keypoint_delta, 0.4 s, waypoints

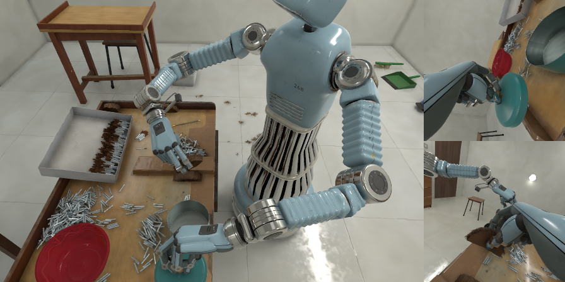R -85 632 515, 43 90 -9, 20 -19 -96, 19, tips 15 67 128, 26 102 127, 7 102 127, -10 65 58, -22 63 51. L -73 644 208, -18 85 -49, 97 7 -22, 12, tips 16 -75 127, 26 -105 127, 6 -102 127, -10 -64 58, -22 -63 51. Camera 782, 0 72 70, 100 0 0

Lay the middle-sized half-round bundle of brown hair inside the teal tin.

R556512365414516460415521490t502513496i499493499m500493498r500500500l501500501 L500500500488499503512501498t501492497i499505499m500504499r500500500l501500500
